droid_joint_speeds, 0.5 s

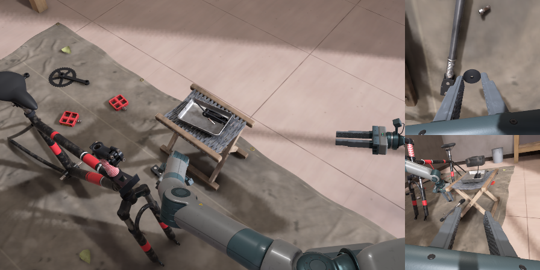R joints 45 47 -56 101 -65 31 -37, 650 -87 356, 33 91 -26, 85 -41 -33, 45. L joints 70 50 -109 59 71 -48 -97, 674 615 84, 19 30 -93, -85 53 0, 34. Torso joints 112. Camera -166 537 1596, 58 -7 -81, -11 -99 1

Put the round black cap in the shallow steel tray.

[0.00, 0.00, 0.00, 0.00, 0.00, 0.00, 0.00, 0.65, 0.31, 0.18, 0.06, 0.45, -0.06, -0.38, 0.05, 0.75, -0.001]
